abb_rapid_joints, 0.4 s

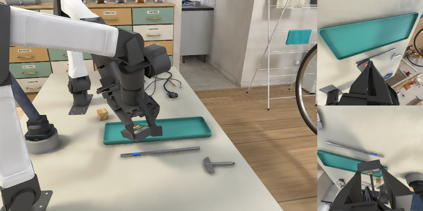R joints 32 2 103 64 70 -88, 326 -115 118, -3 37 -93, -86 -49 -17, 54. L joints 59 0 109 45 99 -49, 290 34 122, 36 -29 -89, 88 -21 43, 3. Camera 334 -670 477, 6 89 -46, 100 -7 0
T_ROB_R: MoveAbsJ [32.0,1.6,103.4,64.5,70.5,-87.6], vmax, fine, tool0;
T_ROB_R: g_MoveTo 53.7;
T_ROB_L: MoveAbsJ [59.0,-0.5,109.2,45.3,99.3,-49.1], vmax, fine, tool0;
T_ROB_L: g_MoveTo 3.1;

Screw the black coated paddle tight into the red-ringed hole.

T_ROB_R: MoveAbsJ [32.1,1.6,103.4,64.6,70.5,-87.7], vmax, fine, tool0;
T_ROB_R: g_MoveTo 43.6;
T_ROB_L: MoveAbsJ [59.0,-0.4,109.2,45.1,99.3,-90.2], vmax, fine, tool0;
T_ROB_L: g_MoveTo 0.0;
